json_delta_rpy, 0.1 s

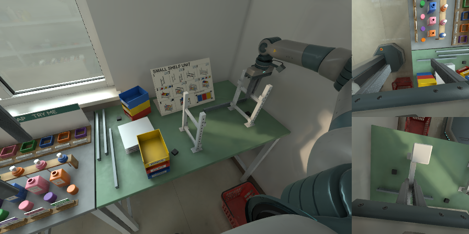R 559 -698 201, -1 1 -100, 4 100 1, 12. L 423 199 408, 0 0 -100, 100 -1 0, 128. Base. Head -26 45. Camera 129 -38 702, 64 -31 -71, -44 -90 0

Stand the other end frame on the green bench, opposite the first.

{"right": {"position": {"x": -0.3, "y": -2.0, "z": -7.6}, "grip": 0.00}}
